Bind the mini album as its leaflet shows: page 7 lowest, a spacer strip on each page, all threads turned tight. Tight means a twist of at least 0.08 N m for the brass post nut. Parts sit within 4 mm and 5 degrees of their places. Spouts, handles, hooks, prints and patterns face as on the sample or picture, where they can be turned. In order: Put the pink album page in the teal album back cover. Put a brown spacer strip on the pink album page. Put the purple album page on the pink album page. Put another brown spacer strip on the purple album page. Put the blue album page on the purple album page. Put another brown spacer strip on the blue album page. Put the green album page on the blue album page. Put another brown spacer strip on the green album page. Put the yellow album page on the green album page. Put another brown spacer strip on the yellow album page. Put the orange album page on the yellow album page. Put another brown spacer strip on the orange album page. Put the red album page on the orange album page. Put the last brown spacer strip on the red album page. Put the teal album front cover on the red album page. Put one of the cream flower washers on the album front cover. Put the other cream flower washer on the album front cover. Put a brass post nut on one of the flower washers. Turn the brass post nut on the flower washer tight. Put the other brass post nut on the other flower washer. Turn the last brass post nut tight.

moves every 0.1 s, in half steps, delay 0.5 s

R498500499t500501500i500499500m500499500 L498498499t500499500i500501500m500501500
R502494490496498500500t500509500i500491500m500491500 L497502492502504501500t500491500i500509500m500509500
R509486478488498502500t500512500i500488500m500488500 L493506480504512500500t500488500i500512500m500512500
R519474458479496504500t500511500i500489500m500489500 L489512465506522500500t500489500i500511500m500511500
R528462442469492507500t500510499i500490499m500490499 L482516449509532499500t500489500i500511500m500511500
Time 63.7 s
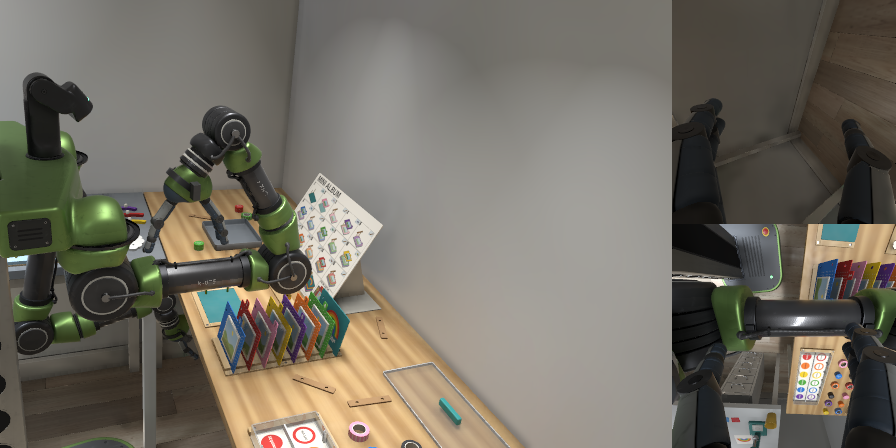C523 R444619501500600500583500555126t500425646i512574647m488574647e490641528 L431768632570554546455584470126t500575645i512426647m488426647e328728564

R535452430461490510500t500511500i500489500m500489500 L480518440511540500500t500489500i500511500m500511500
R542446424459488509500t500511500i500489500m500489500 L476520434513544501500t500489500i500511500m500511500
R549442423458488508500t500512500i500488500m500488500 L475520431513546501500t500489500i500511500m500511500
R556438422458486508500t500511500i500489500m500489500 L475520429514546502500t500489500i500511500m500511500
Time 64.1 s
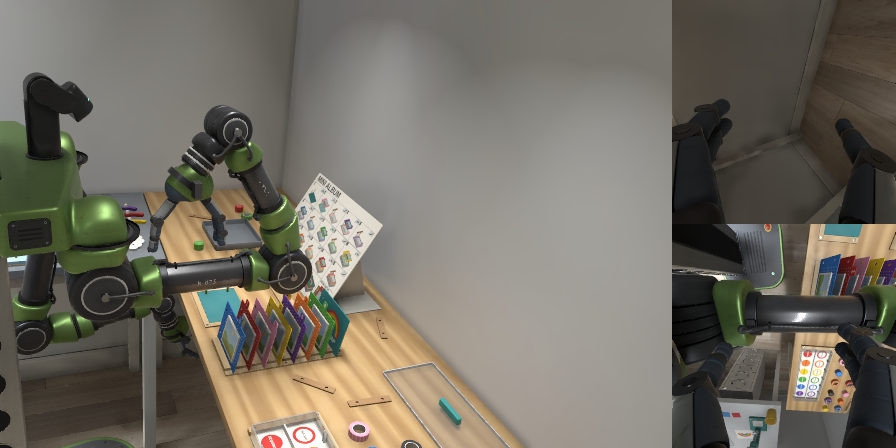C523 R445618499500600496583503556112t500435646i512564647m488564647e491641528 L431768630572554544454584473113t500566646i512436647m488436647e327728563

R564436425458484508500t500511500i500489500m500489500 L475518429513544499500t500489500i500511500m500511500
R571432428458482508500t500511500i500488500m500488500 L475516429513544499500t500489500i500511500m500511500
R579432431458480507500t500512500i500488500m500488500 L475516431513544499500t500489500i500512500m500512500
R583432435458478507500t500512500i500488500m500488500 L475516429513546499500t500488500i500512500m500512500
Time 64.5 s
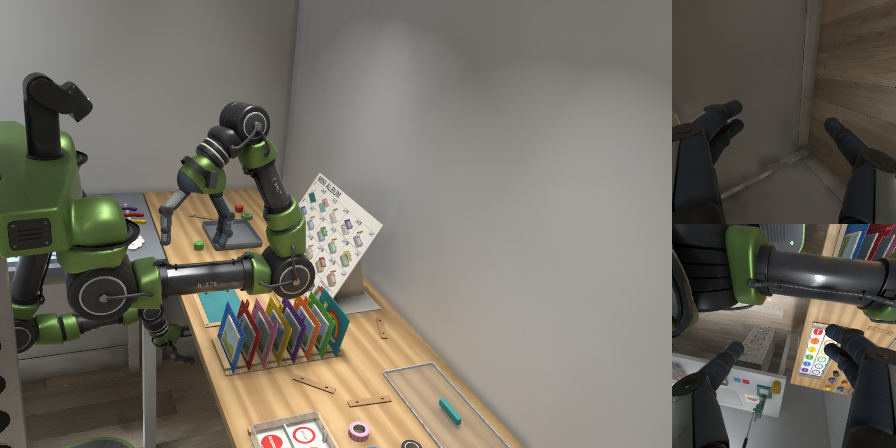C523 R451610487495597475579519558087t500447646i512551647m488551647e493641524 L428771620580552530449585490088t500553646i512448647m488448647e320725559

R587434437461478505500t500512500i500488500m500488500 L477516430513546499500t500488500i500512500m500512500
R592434441464476504500t500513500i500488500m500488500 L476516432513546499500t500487500i500513500m500513500
R597438445464476504500t500513500i500487500m500487500 L474516433512544498500t500487500i500513500m500513500
R601440449466474503500t500503499i500497499m500497499 L474516433512544498500t500487500i500513500m500513500
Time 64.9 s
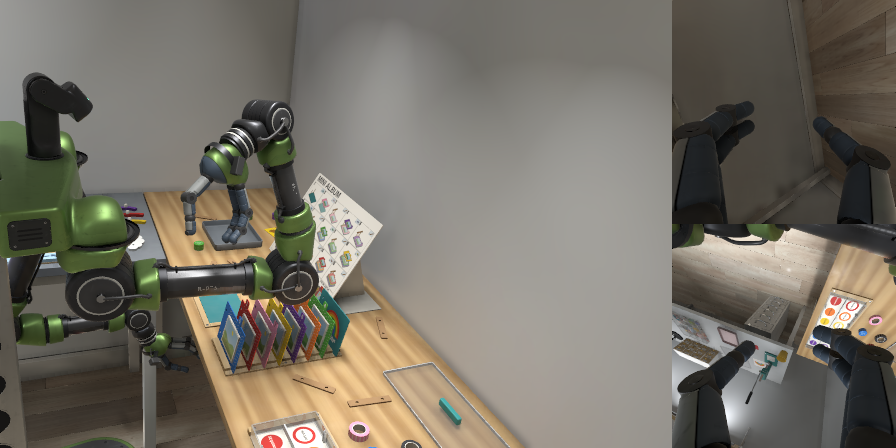C523 R463599474493587452572538558060t500461646i512538647m488538647e495641518 L424775607586550512449585510062t500540646i512461647m488461647e312721555

R601446455468474504500t500507497i500494498m500494498 L474516433512544496500t500497499i500502499m500502499
R599452459472474504500t500502499i500498499m500498499 L475514435512546496500t500494498i500505499m500505499
R586460466478476502500t500506499i500495499m500495499 L471516438512544496500t500495500i500505500m500505500
R565470475482482501500t500508498i500494499m500494499 L472514443512542496500t500496499i500503499m500503499
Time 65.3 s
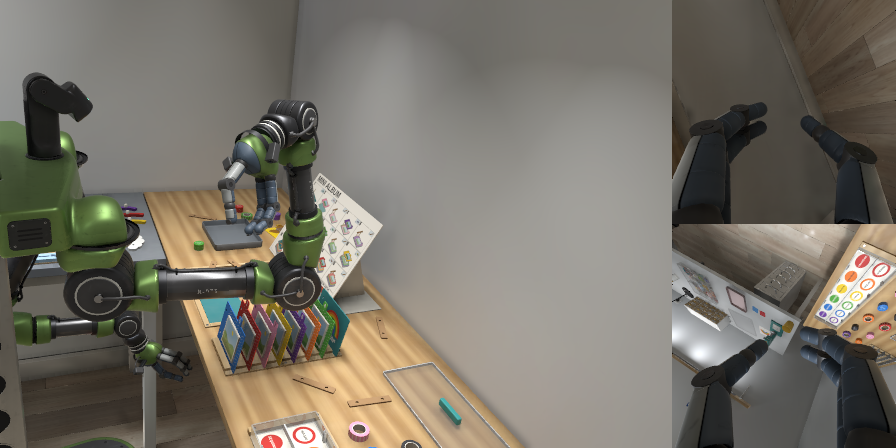C523 R478587463497574433563553557032t500475646i512524647m488524647e497641513 L420777595587549493455584530033t500525646i512475647m488475647e306718553

R539480484489488500500t500509497i500493498m500493498 L475514451512536496500t500494498i500505498m500505498
R518490492t500498501i500502501m500502501 L481510462508528497500t500499500i500503500m500503500
Rt500499501i500500501m500500501 L488506476505518498500t500498500i500502500m500502500
Rt500494503i500504502m500504502 Lt500495498i500504499m500504499
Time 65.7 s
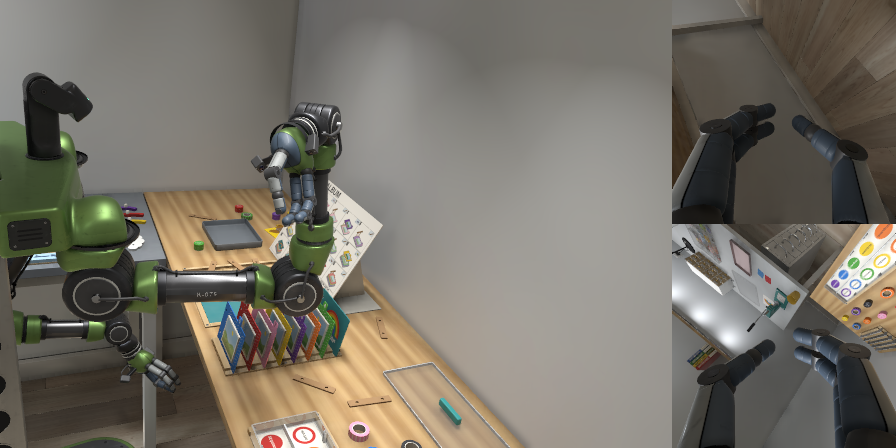C523 R496578455506562421553565555019t500482644i512518646m488518646e499641508 L415780583583549474466582547016t500517645i512483646m488483646e301715553

Rt500501500i500499500m500499500 Lt500502501i500499501m500499501
Rt500497502i500501501m500501501 Lt500499500i500501500m500501500
Rt500498501 Lt500504502i500498501m500498501
Lt500502501
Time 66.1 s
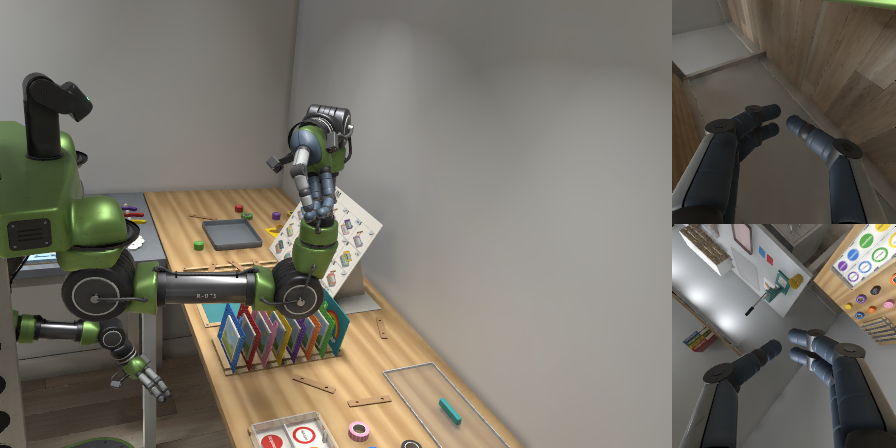C523 R503575452511557418549568554010t500487643i512514645m488514645e499641506 L412782575577550461478579557007t500512644i512488646m488488646e297713555

Li500500501m500500501
hold
R496498500
R494498500
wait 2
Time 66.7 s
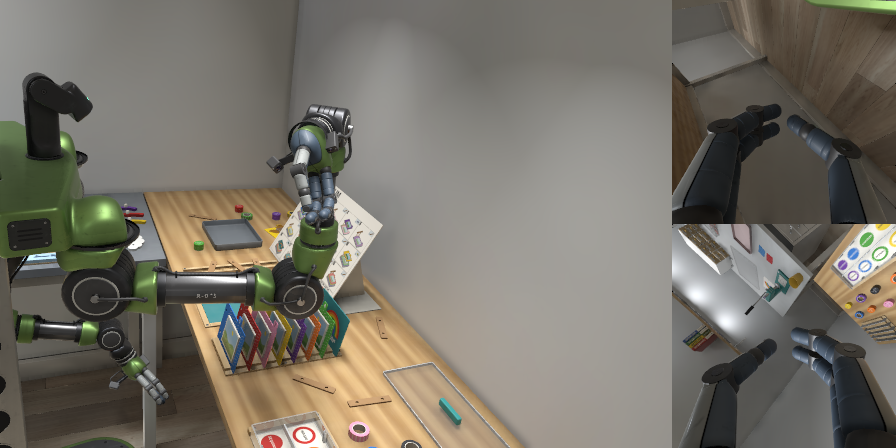C523 R503575452511557418549568554016t500483646i512516647m488516647e499641506 L411783574576550459480579559007t500513645i512489647m488489647e296713555

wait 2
R497496501 L498498499
R497492501e499494502 L498492499e500492500
R496484500e499486502 L498484499e500486500
R496476498e500478500 L498476499e500476500
R496468498e500470500 L498470499e500470500
R498460499e500462500 L499462502e500462500
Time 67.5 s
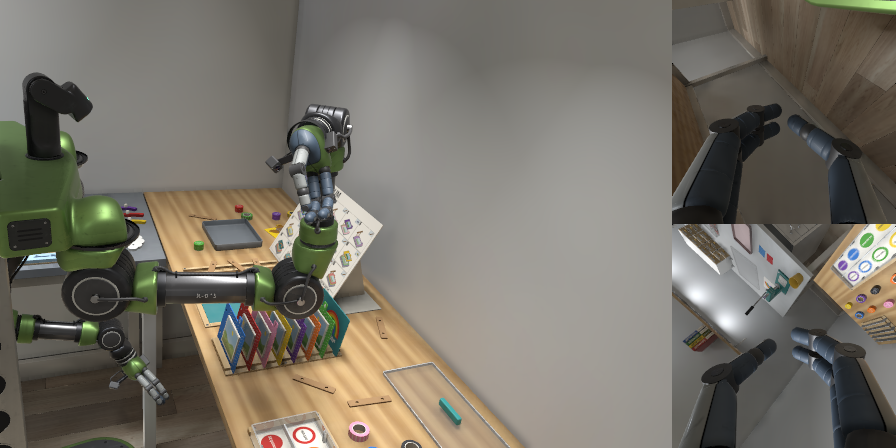C523 R503575452511557418549568554016t500483646i512516647m488516647e499641506 L411783574576550459480579559007t500513645i512489647m488489647e296713555

R498452499e499454502 L499454502e501454498
R497444501e499448502 L499446502e500448500
R496438500e499440502 L498438499e498444499
R496434500e499438502 L498434499e497444501
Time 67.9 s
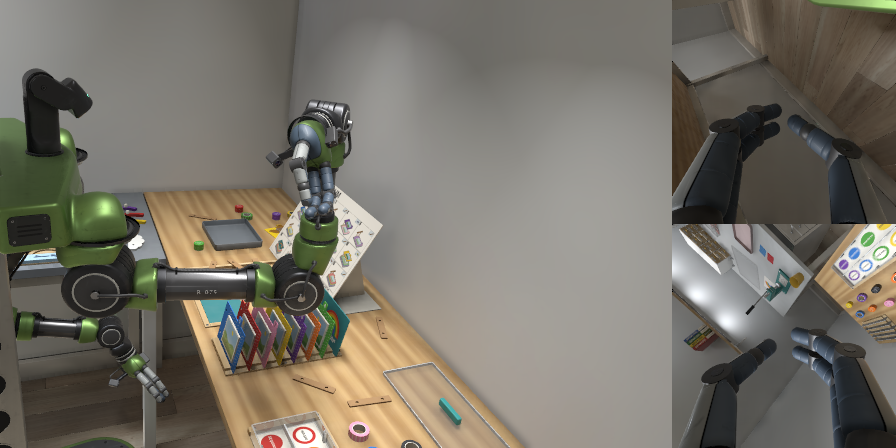C523 R503572452511557418549568554016t500483646i512516647m488516647e499639506 L411780574576550459480579559007t500513645i512489647m488489647e296711555

R496436498e500440500 L498436499e498444499
R498440499e500442500 L500440500e500446500
R498444499e500446500 L500446500e500446500
R498446499e499448502 L500446500e500446500
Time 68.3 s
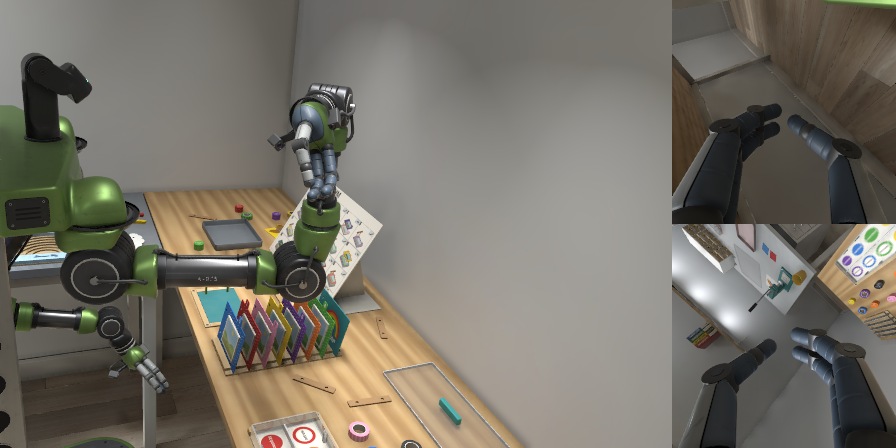C523 R503564452511557418549568554016t500483646i512516647m488516647e499631506 L411772574576550459480578559007t500513645i512489647m488489647e296704555

R496446500e499448502 L498446499e500446500
R496444500e499448502 L498446499e500446500
R496442500e499446502 L498444499e500446500
R498444499e500448500 L498446499e500446500
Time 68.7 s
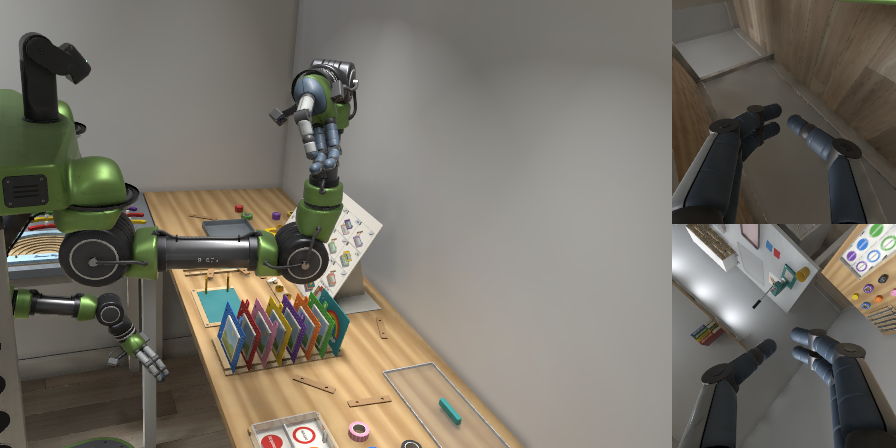C523 R503554452511557418549568554016t500483646i512516647m488516647e499621506 L411761574576550459480578559007t500513645i512489647m488489647e296694555

R498444499e500448500 L500444500e500446500
R498446499e500450500 L500448500e500446500
R496444500e499446502 L500444500e500446500
R496446500e499448502 L497446501e501446498
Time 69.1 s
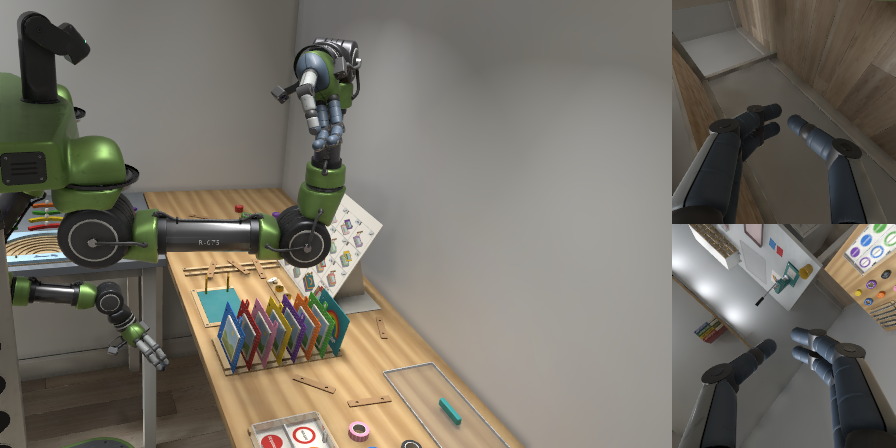C523 R503544452511557418549568554016t500483646i512516647m488516647e499611506 L411752574576550459480578559007t500513645i512489647m488489647e296685555

R496446500e499450502 L497446501e501446498
R496444498e500446500 L497446501e500446500
R498444499e500448500 L498446499e500446500
R498446499e500448500 L498446499e500446500
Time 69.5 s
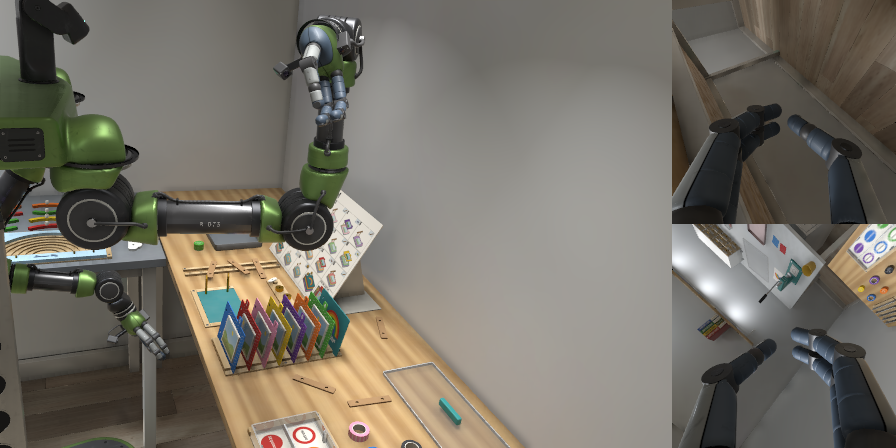C523 R503535452511557418549568554016t500483646i512516647m488516647e499602506 L411743574576550459480578559007t500513645i512489647m488489647e296676555

R497444501e499448502 L498444499e500446500
R496446500e499448502 L498446499e500446500
R496442500e499446502 L500444500e500446500
R496444498e500448500 L498446499e502446501
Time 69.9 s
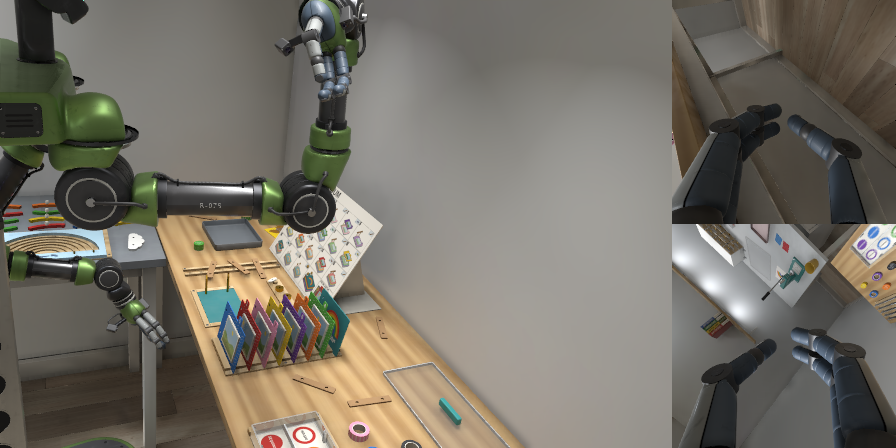C523 R503526452511557418549568554016t500483646i512516647m488516647e499593506 L411733574576550459480578559007t500513645i512489647m488489647e296666555

R496444498e500446500 L500444500e500446500
R496446498e500450500 L498448499e500446500
R496446500e499448502 L498446499e500446500
R496446500e499448502 L498446499e500446500
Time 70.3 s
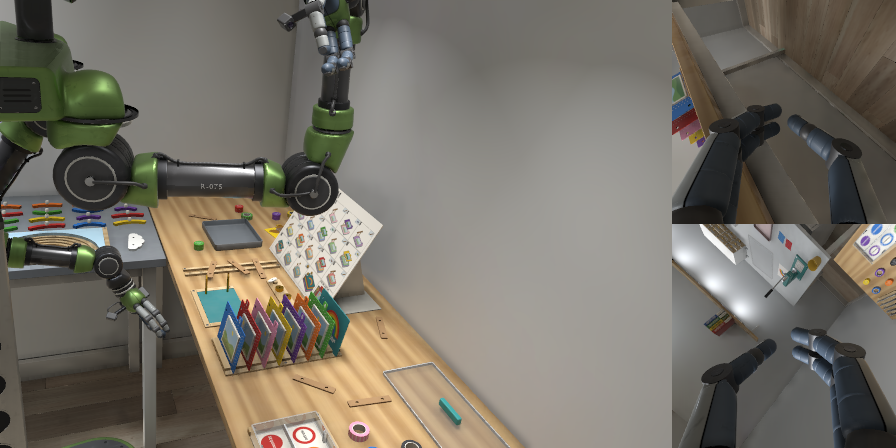C523 R503517452511557418549568554016t500483646i512516647m488516647e499584506 L411724574576550459480578559007t500513645i512489647m488489647e296657555

R496444500e499448502 L497446501e500446500
R496442500e500446500 L497444501e500446500
R498444499e500446500 L497446501e500446500
R498444499e500446500 L498444499e500446500
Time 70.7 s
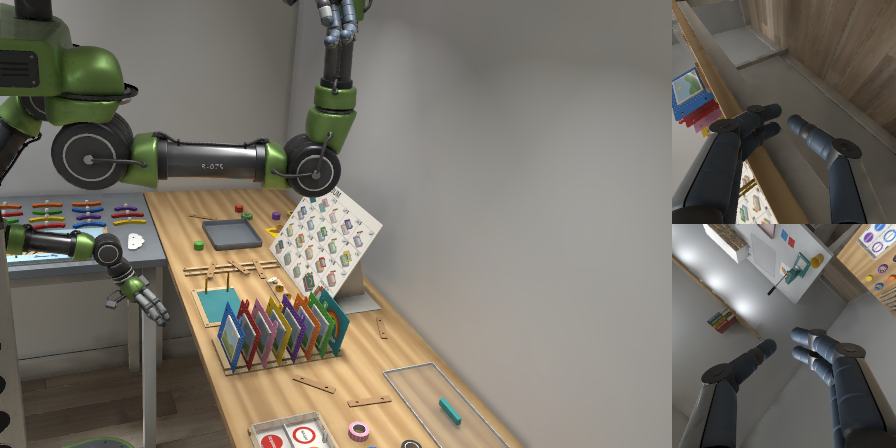C523 R503507452511557418549568554016t500483646i512516647m488516647e499574506 L411715574576550459480578559007t500513645i512489647m488489647e296648555

R498446499e500448500 L498446499e500446500
R496444500e499446502 L500444500e500446500
R496444500e499448502 L498446499e502446501
R496442500e499446502 L498444499e500446500
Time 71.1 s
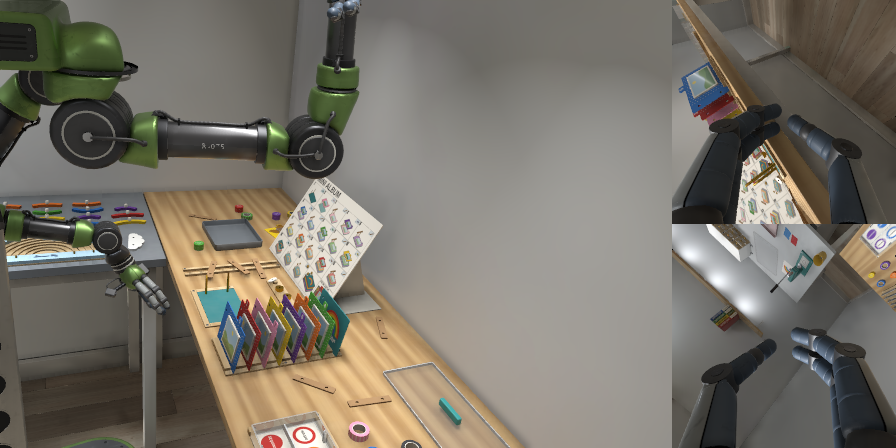C523 R503498452511557418549568554016t500483646i512516647m488516647e499565506 L411706574576550459480578559007t500513645i512489647m488489647e296639555

R496446500e500448500 L498446499e500446500
R496448498e500452500 L498448499e502448501
R496456498e500458500 L498456499e504450502
R496462498e500464500 L497462501e504454502
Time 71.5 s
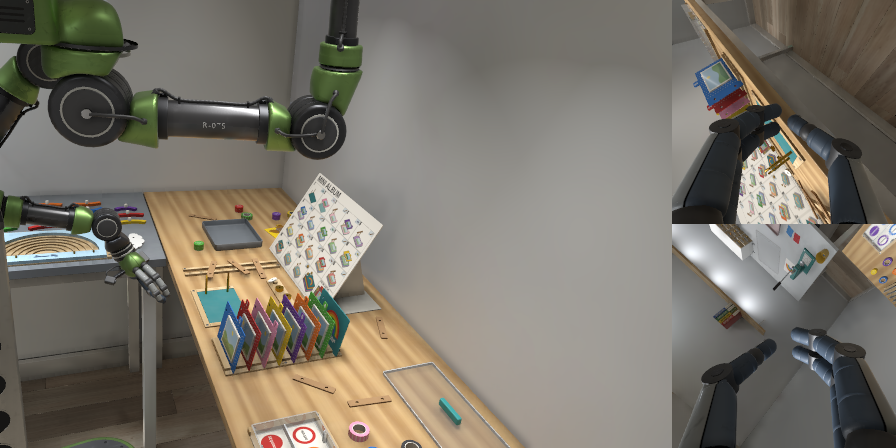C523 R503489452511557418549568554016t500483646i512516647m488516647e499556506 L411697574576550459480578559007t500513645i512489647m488489647e296629555

R496470500 L497470501e503466499
R496478500 L497478501e502478501
R496486500 L498488499e500490500
hold
